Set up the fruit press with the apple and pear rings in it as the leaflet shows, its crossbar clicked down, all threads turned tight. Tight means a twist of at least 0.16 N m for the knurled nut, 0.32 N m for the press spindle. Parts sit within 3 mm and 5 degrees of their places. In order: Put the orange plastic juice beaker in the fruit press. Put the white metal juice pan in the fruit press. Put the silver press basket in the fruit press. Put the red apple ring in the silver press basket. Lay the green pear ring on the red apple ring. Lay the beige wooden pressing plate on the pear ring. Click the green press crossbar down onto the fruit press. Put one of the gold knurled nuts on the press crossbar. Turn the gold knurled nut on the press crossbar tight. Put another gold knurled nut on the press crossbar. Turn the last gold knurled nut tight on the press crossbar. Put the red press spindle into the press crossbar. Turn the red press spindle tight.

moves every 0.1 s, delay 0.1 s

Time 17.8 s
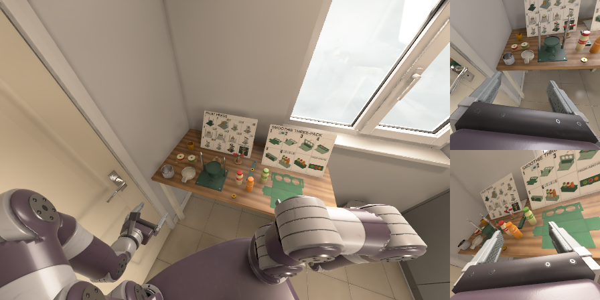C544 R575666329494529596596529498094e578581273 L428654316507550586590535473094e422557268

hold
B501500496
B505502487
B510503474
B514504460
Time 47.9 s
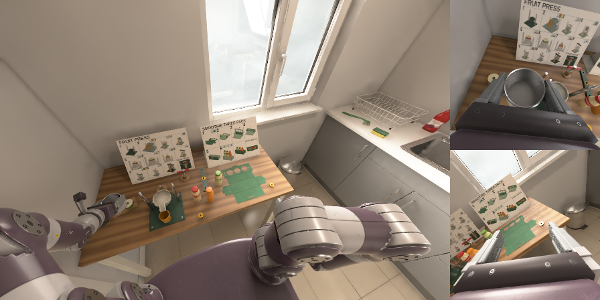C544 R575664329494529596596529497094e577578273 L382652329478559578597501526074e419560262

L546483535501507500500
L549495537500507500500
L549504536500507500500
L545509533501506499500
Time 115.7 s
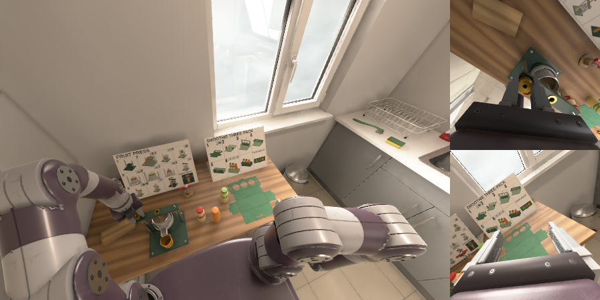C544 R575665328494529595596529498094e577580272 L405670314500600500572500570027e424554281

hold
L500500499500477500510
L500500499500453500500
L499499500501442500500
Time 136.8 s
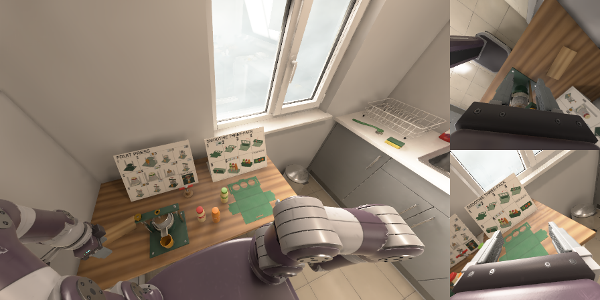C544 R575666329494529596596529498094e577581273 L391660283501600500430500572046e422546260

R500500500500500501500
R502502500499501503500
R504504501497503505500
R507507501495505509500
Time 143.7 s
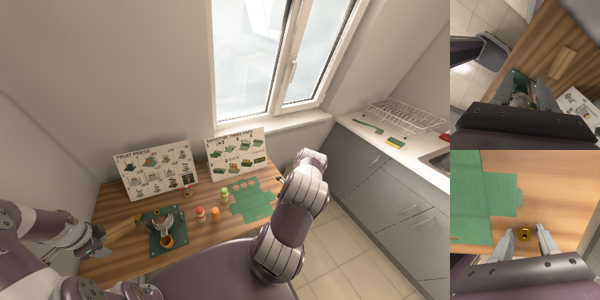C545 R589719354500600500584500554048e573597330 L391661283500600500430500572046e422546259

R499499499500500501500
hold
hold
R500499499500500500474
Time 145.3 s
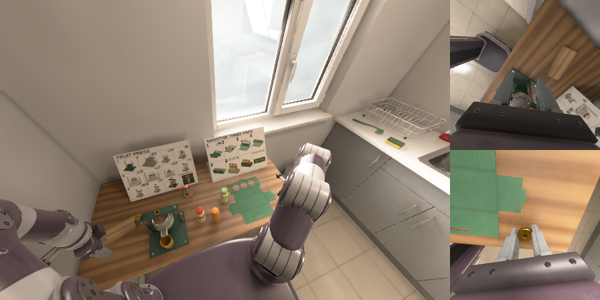C545 R586710354500600501581500559029e570589328 L391661283500600500430500572046e422546259

R466482492500473501500
R465484492500471501500
R465485491500471501500
R466486492500471501500
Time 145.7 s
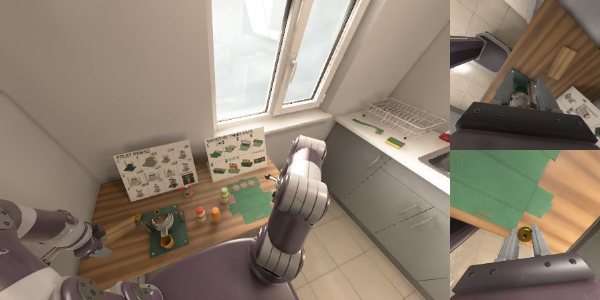C545 R573702351500600500554499584029e561580327 L391661283500600500430500572046e422546259

R466486492500471501500
R466486492499471501500
R467486493500471501500
R468487493500471501500
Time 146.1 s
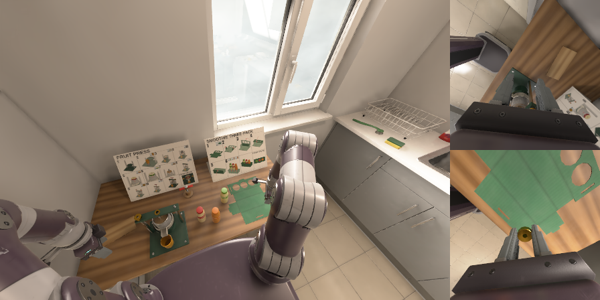C545 R559696349500600500515500599029e552573326 L391661283500600500430500572046e422546259

R469488492500471501500
R469488492499471501500
R470488493499471501500
R470488493500471501500
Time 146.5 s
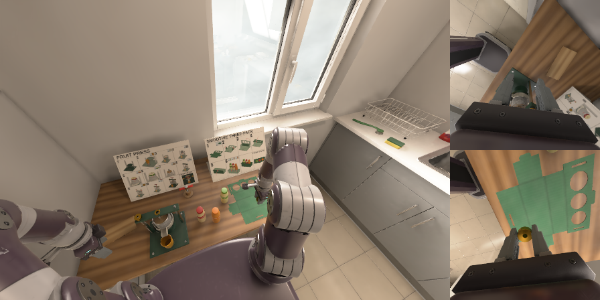C545 R546691346500600500474500597029e542568323 L391661283500600500430500572046e422546259

R470488493500471501500
R470488493500471501500
R471488494500471501500
R471489493500471501500
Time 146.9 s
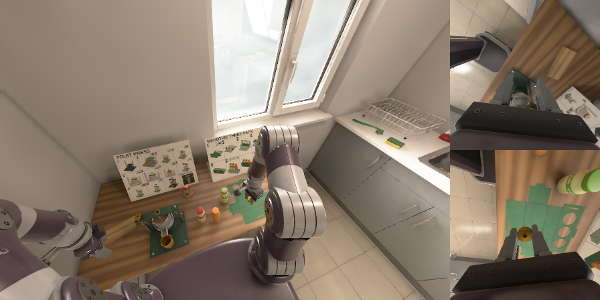C545 R533687344500600500437500578029e534564319 L391661283500600500430500572046e422546259

R471489494500471501500
R471489493499471501500
R471489493499471501500
R471489494500471501500
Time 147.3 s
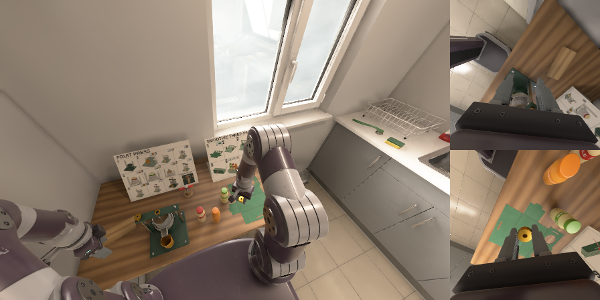C544 R521682342500600500411500546029e526560315 L391661283500600500430500572046e422546259

R471489494500471501500
R471489494500471501500
R470489494499471500500
R470489494500471501500
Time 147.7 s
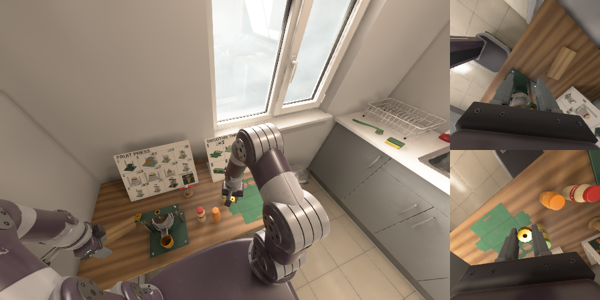C544 R509678339500600500400500506029e520558311 L391661283500600500430500572046e422546260

R470489493500471501500
R470489493499471501500
R469489494499471501500
R469489494499471501500
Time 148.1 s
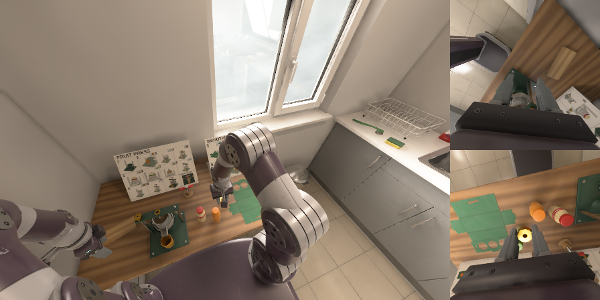C544 R496674337501600500406501465029e514556307 L392661283500600500430500572046e423546260

R468489494500471501500
R468489493500471501500
R467488493500471501500
R467488493499471500500
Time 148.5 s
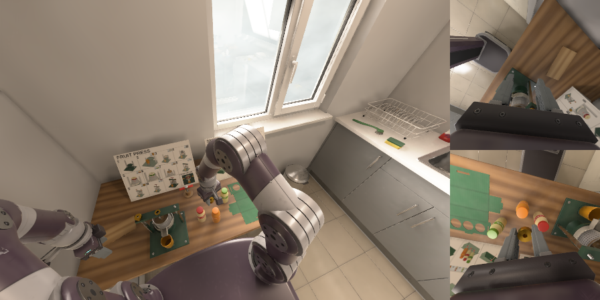C544 R483669335500600500428500430029e508555304 L392661283500600500430500572046e423546259

R466489493499471500500
R466489493500471501500
R465488493500471501500
R465488493499471501500
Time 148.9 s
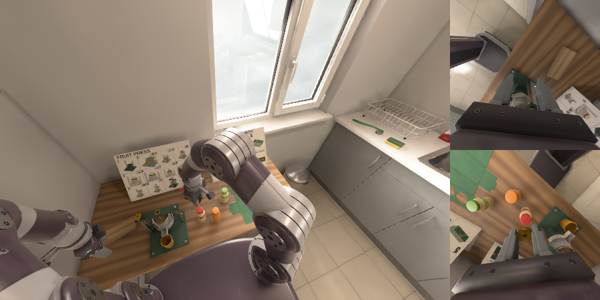C544 R468665332501600500463500407029e502555301 L392661283500600500430500572046e423546259

R464489493499471501500
R464492493500472501500
R464495492500472501500
R466499493500473501500
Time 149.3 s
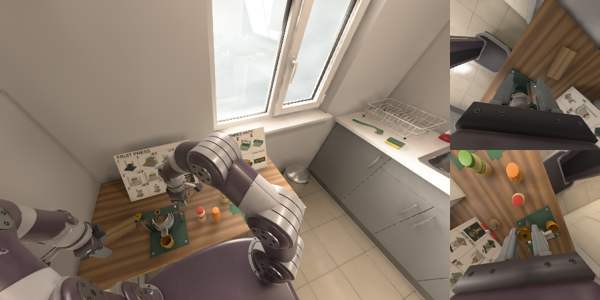C544 R453661329501600500504500400029e495557300 L392661283500600500430500572046e423546260

R470504494500477501500
R480508495500485501500
R491510497500492501500
R498507499
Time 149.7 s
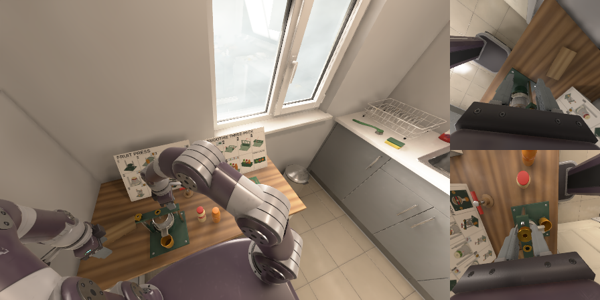C544 R441662327501600500535500406029e488562299 L392661283501600500430500572046e423546260

hold
hold
hold
hold
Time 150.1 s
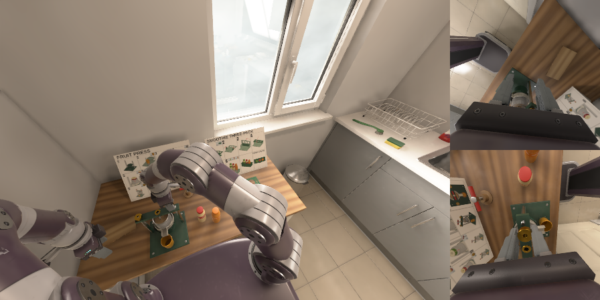C544 R440664327501600500538500407029e487564300 L392661283501600500430500572046e423546260

hold
R503499500
hold
hold
hold
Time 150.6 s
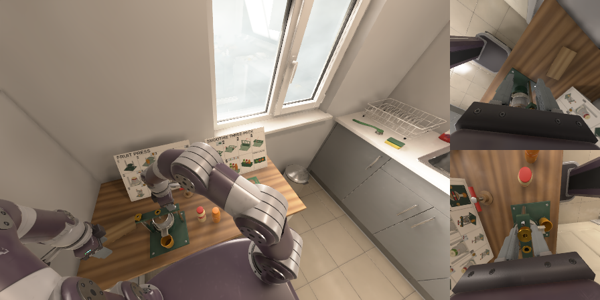C544 R440665327501600500538500407029e487563300 L392661283501600500430500572046e423546260

hold
R505501502
R509504505
R508505504
R504505501
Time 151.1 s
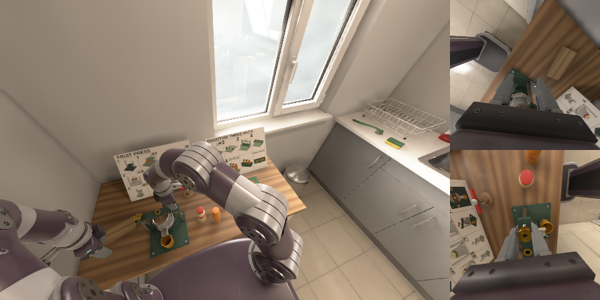C544 R442666329501600500538500407029e488563301 L392661283501600500430500572046e423546260

R502505499
R501504499
R501503499
R502503500
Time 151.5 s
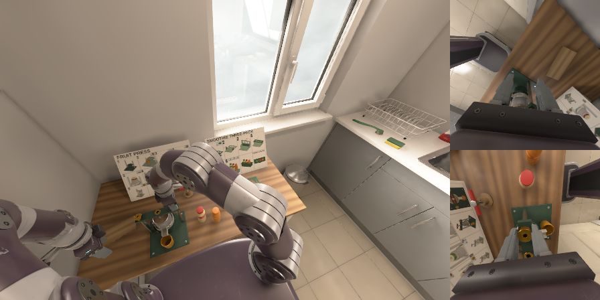C544 R442668329501600500538500407029e487565301 L392661283501600500430500572046e423546260

R502503499
R501502499
hold
hold
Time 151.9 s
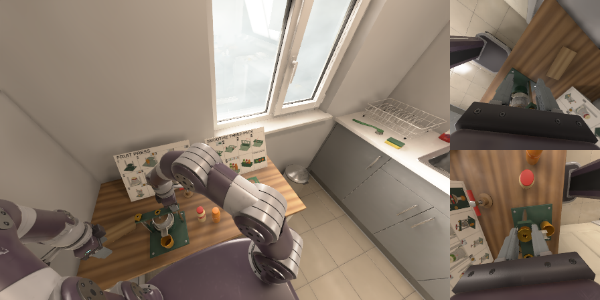C544 R442669329501600500538500407029e486565301 L392661283501600500430500572046e423546259

R501500499500523500500
R501500499500547500500
R501500499500558500500
R501500500501558500500
